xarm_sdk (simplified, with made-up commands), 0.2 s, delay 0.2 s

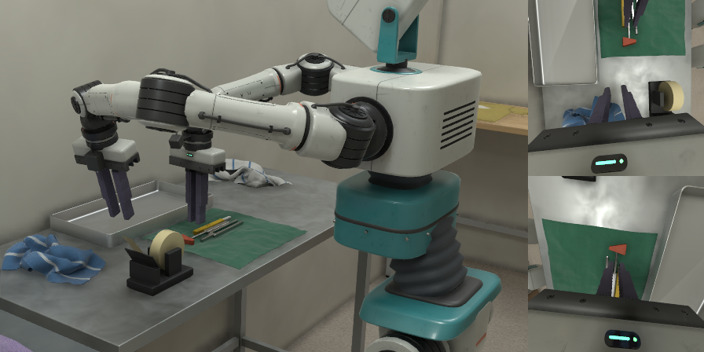R 488 99 873, 0 0 -100, 100 -3 0, 13. L 534 292 928, 1 -29 -96, -99 -11 3, 26. Base. Camera -536 1354 1446, 53 -80 -28, -82 -57 3
right.set_servo_cartesian([487.5, 99.3, 872.9, 179.9, -0.1, 88.3])
right.set_gripper_position(84)
left.set_servo_cartesian([533.8, 291.7, 928.0, 178.4, -16.7, -83.1])
left.set_gripper_position(171)
base.move(0.0, 0.0, 0.0)

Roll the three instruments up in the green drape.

right.set_servo_cartesian([496.7, 65.0, 890.4, 179.8, -0.1, 73.4])
left.set_servo_cartesian([537.9, 282.8, 924.8, 175.6, -13.4, -68.9])
base.move(0.1, 0.0, 0.0)
